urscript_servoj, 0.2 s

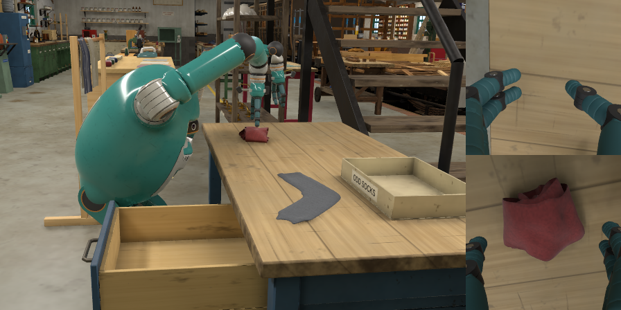R joints 158 8 -97 71 -49 76 170, 364 227 901, -1 0 -100, -13 99 0, 126, tips 0 -75 146, 12 74 146, -12 74 147. L joints 103 116 -61 104 -78 91 -54, 452 501 932, 14 9 -99, 32 -95 -4, 50, tips 0 34 145, 12 -33 147, -12 -33 146. Torso joints 321. Base. Camera 484 -1645 1240, -11 96 -25, 99 12 2
servoj([2.7637, 0.1320, -1.6874, 1.2321, -0.8596, 1.3289, 2.9636]) # right
rq_move(0) # right
set_thumb([0.000, -0.075, 0.146]) # right
set_index([0.012, 0.074, 0.146]) # right
set_middle([-0.012, 0.074, 0.147]) # right
servoj([1.8005, 2.0231, -1.0640, 1.8141, -1.3565, 1.5845, -0.9488]) # left
rq_move(153) # left
set_thumb([0.000, 0.034, 0.145]) # left
set_index([0.012, -0.033, 0.147]) # left
set_middle([-0.012, -0.033, 0.146]) # left
set_torso([0.321])
set_base([0.000, 0.000, 0.0000])

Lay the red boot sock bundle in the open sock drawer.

servoj([2.7256, 0.1291, -1.7053, 1.2948, -0.9027, 1.2679, 2.9267]) # right
set_thumb([0.000, -0.076, 0.145]) # right
set_middle([-0.012, 0.074, 0.146]) # right
servoj([1.8006, 2.0240, -1.0641, 1.8144, -1.3560, 1.5841, -0.9490]) # left
set_thumb([0.000, 0.034, 0.146]) # left
set_middle([-0.012, -0.034, 0.147]) # left
set_base([0.000, 0.000, 0.0001])
